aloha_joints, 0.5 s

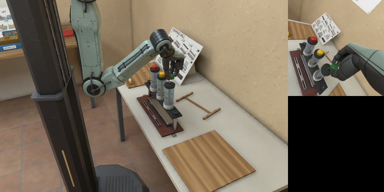R joints 2 -9 140 32 -102 -40, 405 105 316, 4 3 -100, 62 79 5, 23, tips 20 34 149, 31 76 150, 8 76 150, -13 52 67. Torso joints 799. Base. Camera 232 -888 898, 3 82 -58, 100 -5 -2
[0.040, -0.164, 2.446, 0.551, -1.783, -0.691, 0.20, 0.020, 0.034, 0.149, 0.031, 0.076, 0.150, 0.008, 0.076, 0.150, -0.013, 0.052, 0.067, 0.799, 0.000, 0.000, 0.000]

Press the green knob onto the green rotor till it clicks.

[0.020, -0.193, 2.390, 0.561, -1.725, -0.736, 0.07, 0.021, 0.048, 0.145, 0.030, 0.068, 0.148, 0.008, 0.070, 0.148, -0.013, 0.052, 0.067, 0.799, 0.000, 0.000, 0.000]
